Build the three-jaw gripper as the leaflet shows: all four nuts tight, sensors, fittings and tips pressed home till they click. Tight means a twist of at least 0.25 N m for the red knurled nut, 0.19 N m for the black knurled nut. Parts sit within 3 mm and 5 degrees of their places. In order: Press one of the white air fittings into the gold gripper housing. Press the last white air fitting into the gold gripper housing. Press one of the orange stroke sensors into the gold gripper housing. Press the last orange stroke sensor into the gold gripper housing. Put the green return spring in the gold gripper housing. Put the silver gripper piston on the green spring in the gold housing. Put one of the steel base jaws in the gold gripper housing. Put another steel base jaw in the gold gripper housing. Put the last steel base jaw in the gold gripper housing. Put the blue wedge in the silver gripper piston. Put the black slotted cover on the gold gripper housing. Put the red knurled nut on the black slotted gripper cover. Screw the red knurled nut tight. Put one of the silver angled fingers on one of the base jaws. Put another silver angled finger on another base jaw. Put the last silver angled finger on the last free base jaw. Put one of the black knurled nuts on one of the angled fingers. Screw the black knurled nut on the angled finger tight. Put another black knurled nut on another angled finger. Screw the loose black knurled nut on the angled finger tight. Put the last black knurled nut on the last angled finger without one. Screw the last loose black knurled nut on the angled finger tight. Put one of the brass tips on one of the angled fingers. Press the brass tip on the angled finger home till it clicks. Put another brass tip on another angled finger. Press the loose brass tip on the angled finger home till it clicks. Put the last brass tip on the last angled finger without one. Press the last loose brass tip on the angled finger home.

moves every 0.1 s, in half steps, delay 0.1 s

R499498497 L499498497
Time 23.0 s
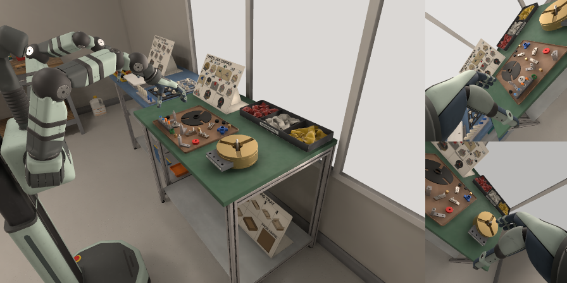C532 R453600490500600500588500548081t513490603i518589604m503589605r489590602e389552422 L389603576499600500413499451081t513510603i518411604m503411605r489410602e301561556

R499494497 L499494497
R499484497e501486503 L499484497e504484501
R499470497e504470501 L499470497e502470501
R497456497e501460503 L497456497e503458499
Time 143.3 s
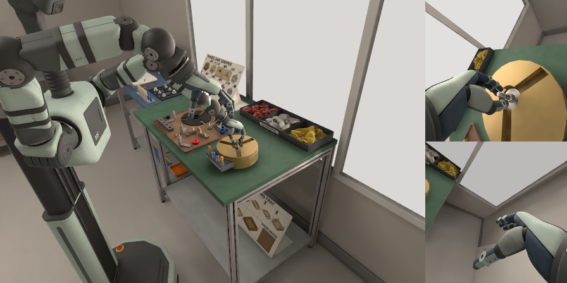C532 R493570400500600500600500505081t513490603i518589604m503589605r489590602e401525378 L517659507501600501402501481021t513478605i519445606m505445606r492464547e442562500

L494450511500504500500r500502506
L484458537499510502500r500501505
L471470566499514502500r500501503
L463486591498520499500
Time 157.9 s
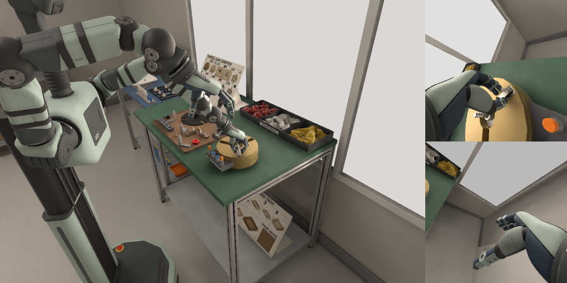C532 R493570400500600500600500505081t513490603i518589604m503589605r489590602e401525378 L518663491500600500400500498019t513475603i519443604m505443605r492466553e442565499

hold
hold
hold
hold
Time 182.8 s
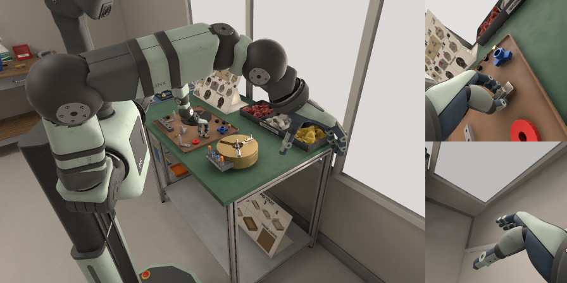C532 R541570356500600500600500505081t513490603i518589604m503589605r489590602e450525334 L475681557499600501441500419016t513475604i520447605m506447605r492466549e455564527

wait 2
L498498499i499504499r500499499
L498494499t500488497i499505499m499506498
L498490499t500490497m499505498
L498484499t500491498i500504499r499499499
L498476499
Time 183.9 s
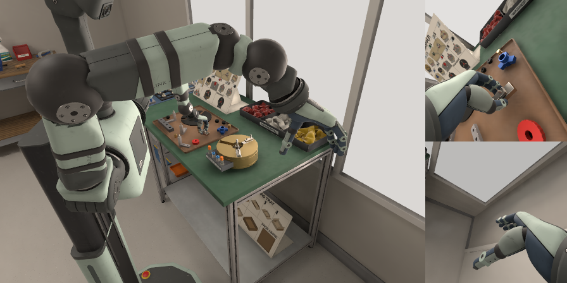C532 R541570356500600500600500505081t513490603i518589604m503589605r489590602e449525334 L475674557499600501441500419016t513475604i520447605m505447605r491464546e455558524

L536446436500494500500t501486496
L549442415500494500500
L556440401500492500500m499507497
L558448395500492500500
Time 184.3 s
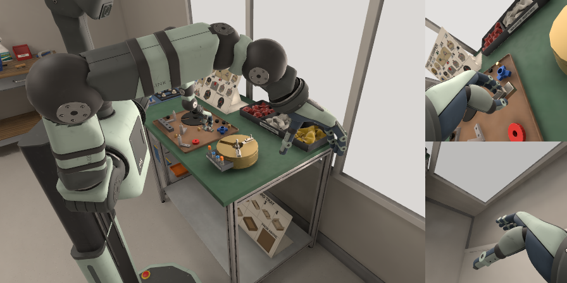C532 R541570356500600500600500505081t513490603i518589604m503589605r489590602e450525334 L484663544500600500444500417015t513475604i520447605m505446605r491464546e461546511

L560460398500492500500
L553478406500492500500
L544494420498492499500
L532516443
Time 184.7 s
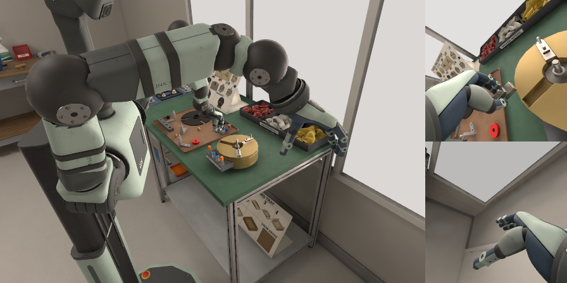C532 R541570356500600500600500505081t513490603i518589604m503589605r489590602e449525334 L497655523500600501449501414015t513475604i520447605m505447605r491464546e472540488

L519532468
L509530486500498500500
L501520496
L498508499
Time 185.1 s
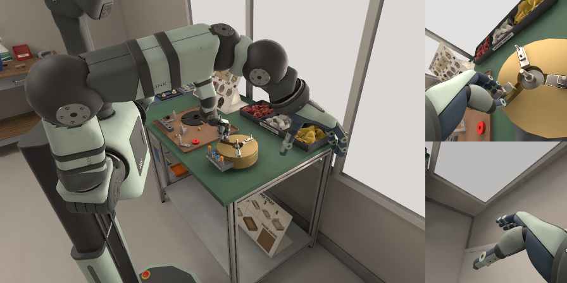C532 R541570356500600500600500505081t513490603i518589604m503589605r489590602e449525334 L502660514500600500452500412015t513475604i520447605m505447605r491464546e479545479

hold
hold
hold
hold
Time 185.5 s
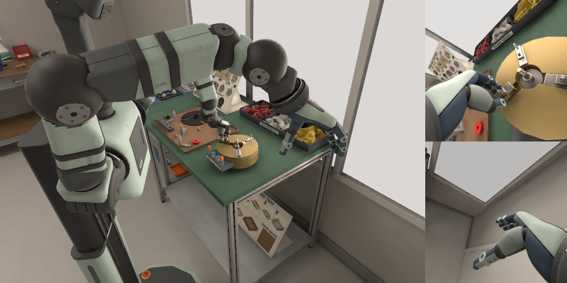C532 R541570356500600500600500505081t513490603i518589604m503589605r489590602e449525334 L502661514500600500452500412015t513475604i520447605m505447605r491464546e480546479

hold
L497498501
L497498501
L497498501
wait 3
L499500497506502496500
L499502496511502493500
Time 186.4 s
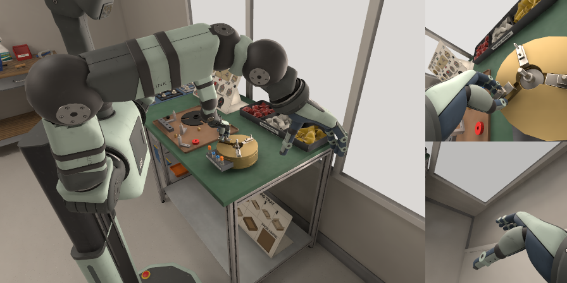C532 R541570356500600500600500505081t513490603i518589604m503589605r489590602e449525334 L502661515500600500452500412015t513475604i520447605m505447605r491464546e480546480

L499502496513502492500
L499500496513504492500
L497504495
L497506497503500499500
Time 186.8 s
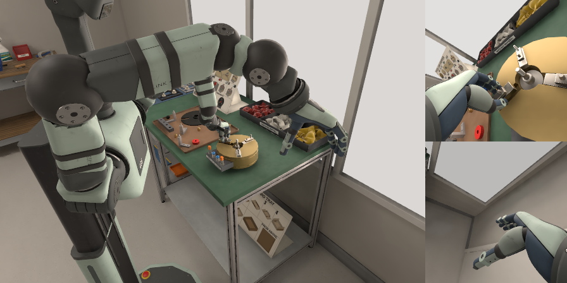C532 R541570356500600500600500505081t513490603i518589604m503589605r489590602e449525334 L503662514505599509450511414015t513475604i520447605m505447605r491464546e484550473

L496504499
L496500499
L495500496497500501500
L495500496494500504500
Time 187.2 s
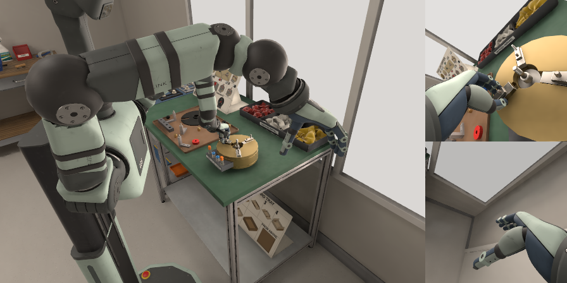C532 R541570356500600500600500505081t513490603i518589604m503589605r489590602e449525334 L503663514506599510450512414015t513475604i520447605m505447605r491464546e485552472

L496500499490500505500t500488496i499508498
L498500499487500506500
L498500499490500505500
L498500499491502503500
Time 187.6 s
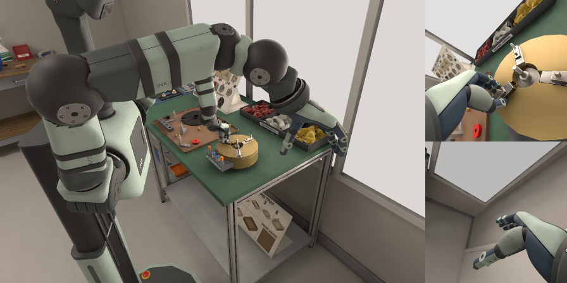C532 R541570356500600500600500505081t513490603i518589604m503589605r489590602e449525334 L503663514502600504450505414015t513474604i520446605m505446605r491464546e483550476

L497500501
L497500501497500501500
L497500501
L496500501
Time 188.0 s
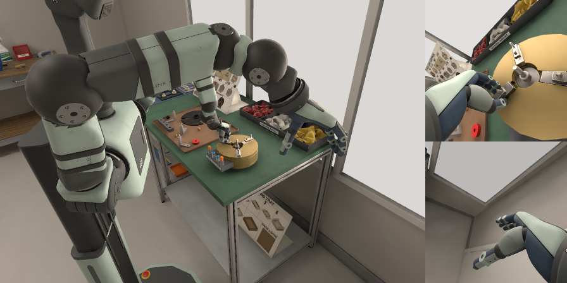C532 R541570356500600500600500505081t513490603i518589604m503589605r489590602e449525334 L503664514501600500450500414015t513474604i520447605m505447605r491464546e482548480

L496502501
hold
hold
L497498501
hold
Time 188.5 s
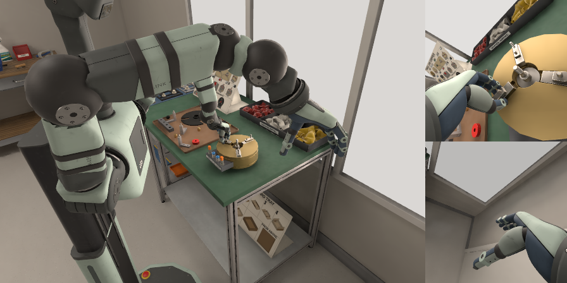C532 R541570356500600500600500505081t513490603i518589604m503589605r489590602e449525334 L503664514501600500450501414015t513475604i520447605m505447605r491464546e482548480

hold
L498498499
Lt499488497i499506498m500505498
Lt500495499i499503499m500502499
L498500499t500501500i500499500m500499500
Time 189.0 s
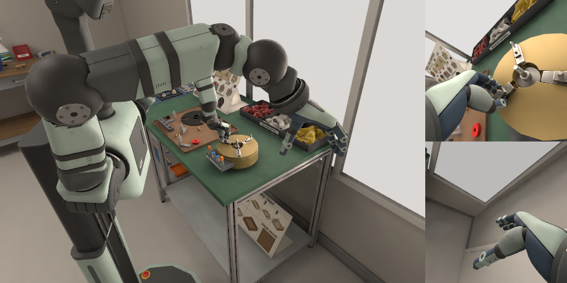C532 R541570356500600500600500505081t513490603i518589604m503589605r489590602e449525334 L503664514501600500450500414015t513475604i520447605m505447605r491464546e481548480

hold
Lt500501500
Lt500501500i500499500m500499500
Lt500503500i500498500m500498500
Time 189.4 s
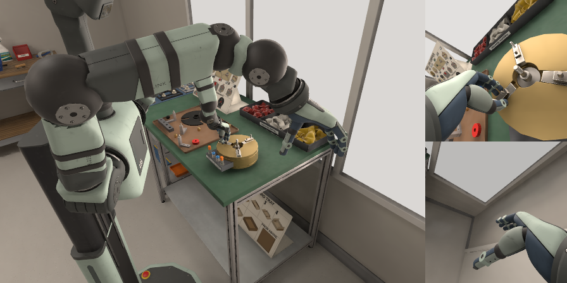C532 R541570356500600500600500505081t513490603i518589604m503589605r489590602e449525334 L503664514501600500450500414018t512476604i520446605m505446605r491464546e481548480

Lt500506500i500494500m500496500r500501501
Lt500507500i500493500m500496500r500501504
Lt500506500i500494500
Lt500504500i500496500r501501504
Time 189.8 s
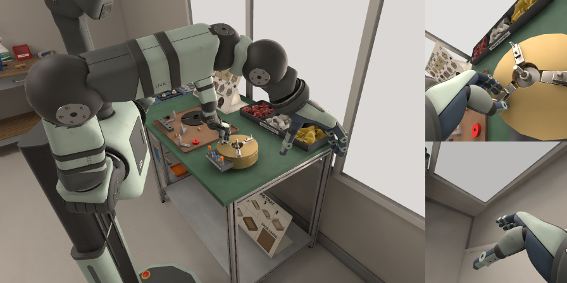C532 R541570356500600500600500505081t513490603i518589604m503589605r489590602e449525334 L503664514501600500450500414027t512481604i520440605m505442605r491465549e481548480

Lm501499500r501501505
Lt500499500
Lt500497500m501500500r500501504
Lt501492499i500503499m500503499r500500501
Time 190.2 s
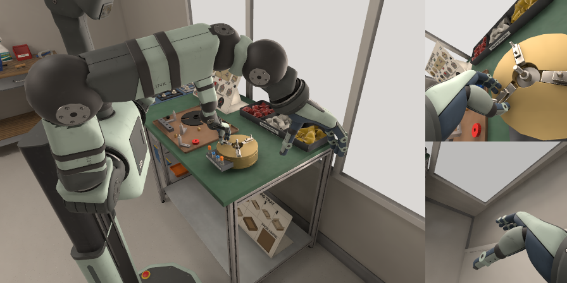C532 R541570356500600500600500505081t513490603i518589604m503589605r489590602e449525334 L503664514501600500450500414031t512483604i520438605m505441605r492466554e481548480

Lt501487498i499506499m500505499r500500498
Lt501487497i499507499m499506498
Lt500504501i500500501m500497501r500500501
L498496499t499509502
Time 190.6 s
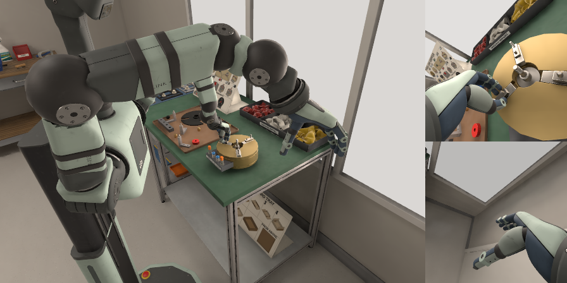C532 R541570356500600500600500505081t513490603i518589604m503589605r489590602e449525334 L503664514501600500450500414015t513472603i519444604m505446604r492466553e482548480

L497494501t499511502
L496488501t500505500
L496480501t500501500
L498472499
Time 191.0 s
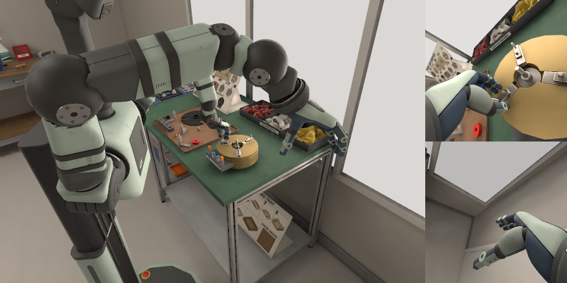C532 R541570356500600500600500505081t513490603i518589604m503589605r489590602e449525334 L502662514501600500450500414029t512482604i520441605m505441605r492466555e481547480

L498466499
L497460508
L497454520
L497462552
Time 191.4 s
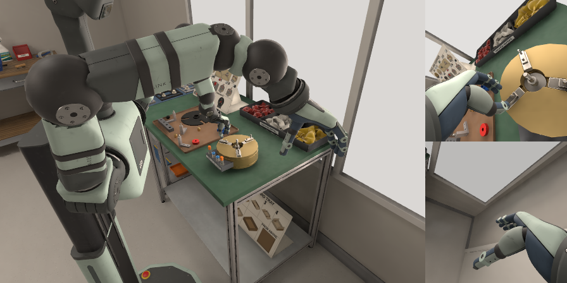C532 R541570356500600500600500505081t513490603i518589604m503589605r489590602e449525334 L503654515501600500450500414028t513481605i520441605m505441605r492466555e476541480

L496480583499502502500
L495504608
L497522623500502500500
L496534625500504500500
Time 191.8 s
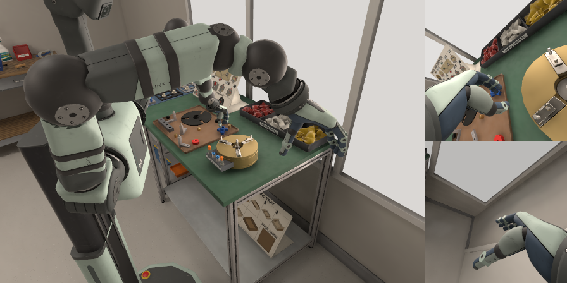C532 R541570356500600500600500505081t513490603i518589604m503589605r489590602e449525334 L502652534500600500449499414028t513481605i520441605m505441605r492466555e468539492

L496540619
L494542606503502499500
L494540589503502499500
L496540562
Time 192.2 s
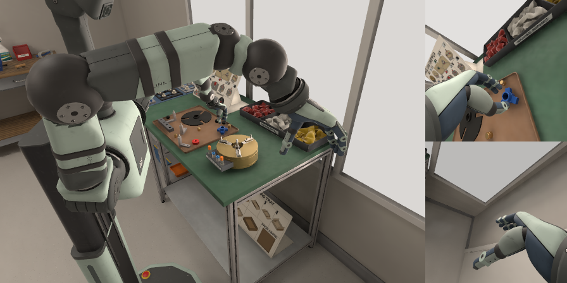C532 R541570356500600500600500505081t513490603i518589604m503589605r489590602e449525334 L501661559499600500447499415028t513481605i520441606m505441605r492466555e466550510

L497544533
L498538512
L499524502
L499510497
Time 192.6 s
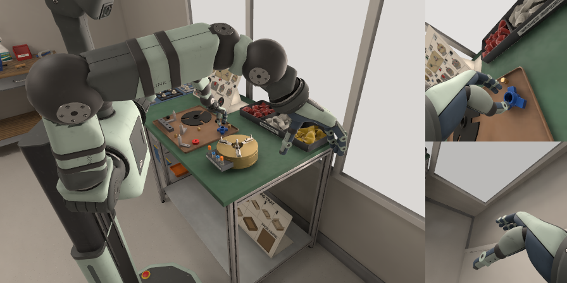C532 R541570356500600500600500505081t513490603i518589604m503589605r489590602e449525334 L500670567499600500446499416028t513481605i520441606m505441605r492466555e467560517

hold
hold
hold
hold
hold
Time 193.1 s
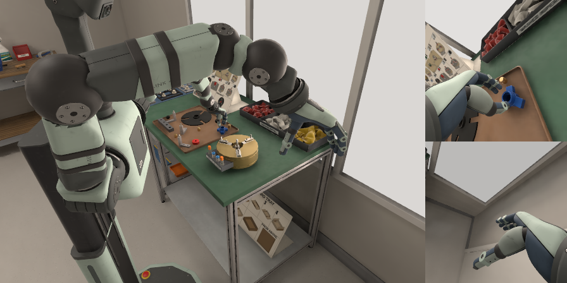C532 R541570356500600500600500505081t513490603i518589604m503589605r489590602e449525334 L500671566499600500447500415028t513481605i520441606m505441605r492466555e467561517

L499498497
L499498496
hold
hold
L499502497
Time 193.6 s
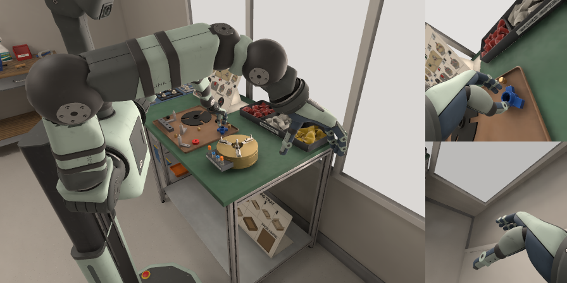C532 R541570356500600500600500505081t513490603i518589604m503589605r489590602e449525334 L501671566499600500447500415028t513481605i520441606m505441605r492466555e467561517

L499508497500502500500t500504500i500496500m500496500
L498516499t500506500i500494500m500494500
L498520499
L499518497t500503500
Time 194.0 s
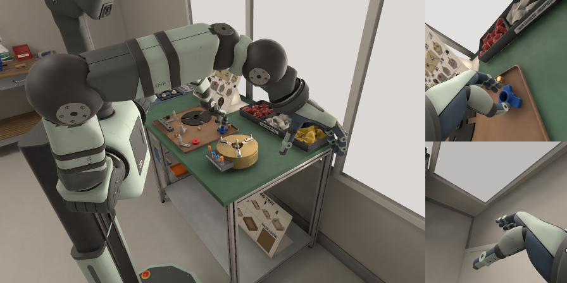C532 R541570356500600500600500505081t513490603i518589604m503589605r489590602e449525334 L501675566499600500446500416038t512486605i520436606m505436605r492466555e468564518

L499512497502500501500
hold
hold
hold
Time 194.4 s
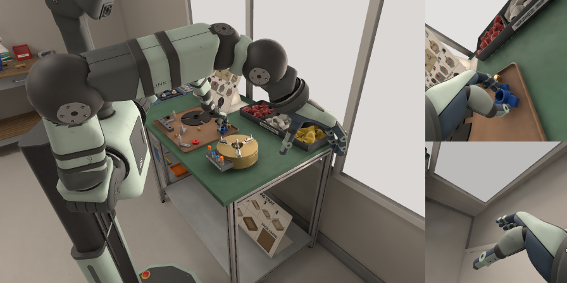C532 R541570356500600500600500505081t513490603i518589604m503589605r489590602e449525334 L501677566499600501446500416040t512487605i520435606m505435605r492466555e469566518

hold
Lt500497500i500502500m500502500
Lt500494500i500505500m500505500
Li500505500
Lt500495500i500506500m500505500
Lt500495500i500506500m500505500
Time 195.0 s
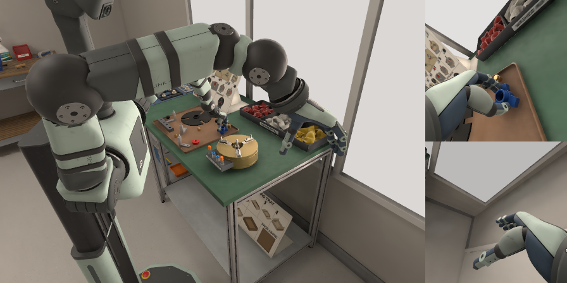C532 R541570356500600500600500505081t513490603i518589604m503589605r489590602e449525334 L501677566499600501446500416031t512482605i520438606m505438605r492466555e469566518

Li500506500m500505500
Lt500495500i500506500m500505500
Lt500501500i500502500m500505500
Lt500496499i500503499m500502499
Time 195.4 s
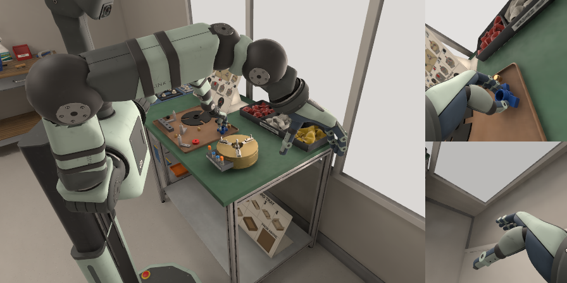C532 R541570356500600500600500505081t513490603i518589604m503589605r489590602e449525334 L501677566499600501446500416023t513479605i520444606m505444606r492466555e469566518

Lt501490497i499505498m500503498r500500498
Lt502483496i499507498m500505498
Lt501484496m500505498r500500497
Li499507498m499507498
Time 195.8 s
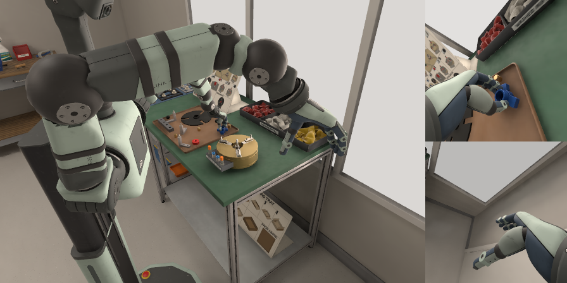C532 R541570356500600500600500505081t513490603i518589604m503589605r489590602e449525334 L501677566499600501446500416020t513478604i520445605m506444605r492466554e469566518

Lt500490497i499505498m499505498r500500498
Lr500500498
Lt501490498r500500498
Li500505499r500500498
hold
L498496499r500500498
L498494499
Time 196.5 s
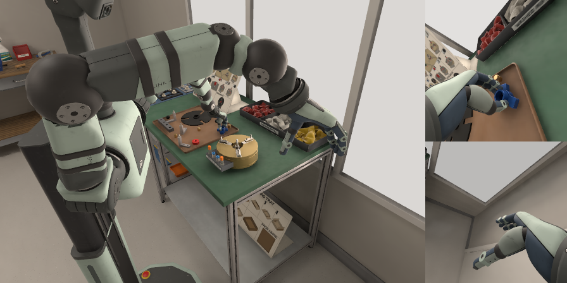C532 R541570356500600500600500505081t513490603i518589604m503589605r489590602e449525334 L501677566499600501446500416021t512478605i520445605m505444605r492466550e469566518

L499488497
L499482497i499505499r500499499
L499476497
L497470497
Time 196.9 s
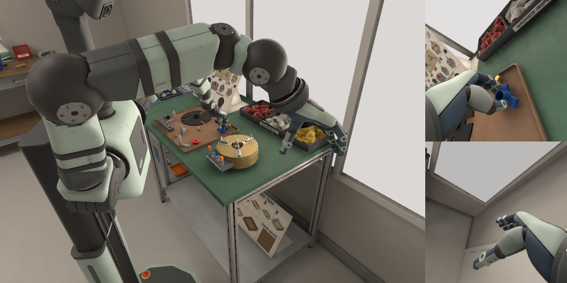C532 R541570356500600500600500505081t513490603i518589604m503589605r489590602e449525334 L501675566499600501446500416020t513478605i520445605m505444605r492466548e468564518

L499462491t501488496i499506498r500499499
L503458480t501487496i499507498m500506498
L507452460t501486496m500507498
L511446441500498500500
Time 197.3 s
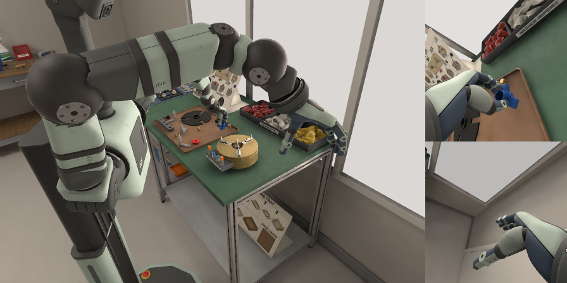C532 R541570356500600500600500505081t513490603i518589604m503589605r489590602e449525334 L501668564499600501446500416020t512477604i520446605m505444605r492464547e467558515

L518440420
L522438404500498500500
L524440396500496500500
L523442394
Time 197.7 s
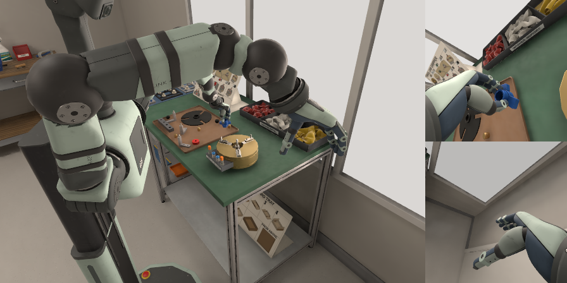C532 R541570356500600500600500505081t513490603i518589604m503589605r489590602e449525334 L506656548499600501447500415020t512477604i520446605m505444605r492464547e468546503

L525448388498498499500
L524460390497496501500
L524476390499496502500
L524494396
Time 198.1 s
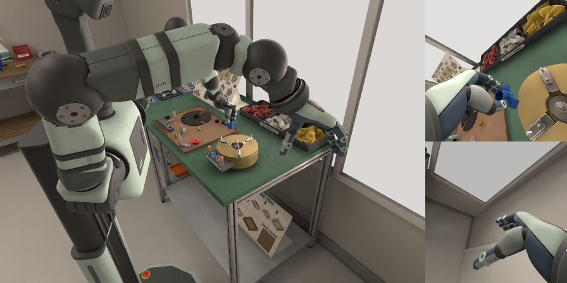C532 R541570356500600500600500505081t513490603i518589604m503589605r489590602e449525334 L512645524500600500449500414020t512477604i520446605m505444605r492464547e469536485

L518522420500498500500
L510546451
L504552476
L499546496
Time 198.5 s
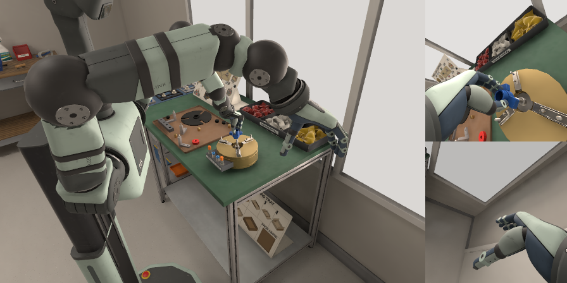C532 R541570355500600500600500505081t513490603i518589604m503589605r489590602e449525334 L516649507500600501451500413020t512477604i520446605m505444605r492464547e475539472

L497532501
L497518501
hold
L496500499
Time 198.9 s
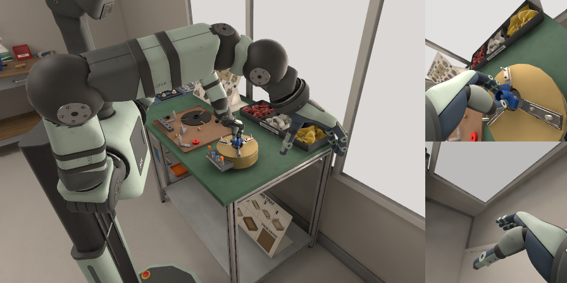C532 R541570356500600500600500505081t513490603i518589604m503589605r489590602e449525334 L517657506500600500451500413020t512477604i520446605m505444605r492464547e480545472

hold
hold
hold
hold
L497498501
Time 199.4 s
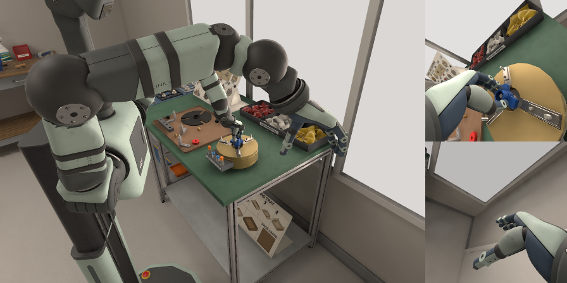C532 R541570356500600500600500505081t513490603i518589604m503589605r489590602e449525334 L517657506500600500450500413020t512477604i520446605m505444605r492464547e480545472

L497498503
hold
hold
hold
L498500499501498498500
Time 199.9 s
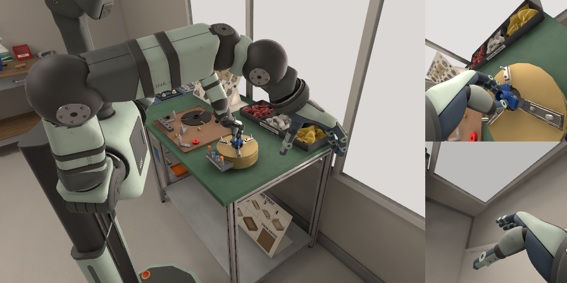C532 R541570356500600500600500505081t513490603i518589604m503589605r489590602e449525334 L517657507500600500450500413020t512477604i520446605m505444605r492464547e481545472

L499504497501496496500
L501504498501494496500
L501502498501494496500
hold
